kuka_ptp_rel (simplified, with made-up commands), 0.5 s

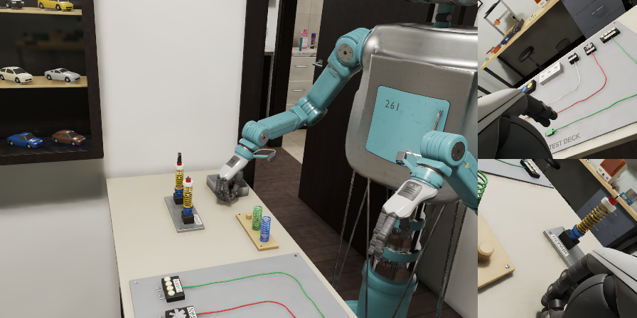R joints -12 35 2 106 26 -52 13, 388 -387 30, -1 0 -100, 100 -5 -1, 4, tips 15 36 124, 24 53 126, 7 56 125. L joints 6 6 -18 132 -6 -96 17, 402 162 173, 0 0 -100, -100 0 0, 96, tips 15 12 123, 21 -106 124, 4 -106 125. Torso joints 367. Base. Camera 1147 507 645, -61 -69 -38, -76 64 6

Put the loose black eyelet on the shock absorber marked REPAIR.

R: PTP_REL {A1 18.41, A2 11.49, A3 -8.04, A4 -5.27, A5 22.93, A6 -6.05, A7 -17.18}
R: GRIP(0.0)
R: SET_thumb({thumb_x 1.2, thumb_y 1.9, thumb_z -0.4})
R: SET_index({index_x 0.1, index_y -1.1, index_z -0.7})
R: SET_middle({middle_x 0.0, middle_y -1.2, middle_z -1.2})
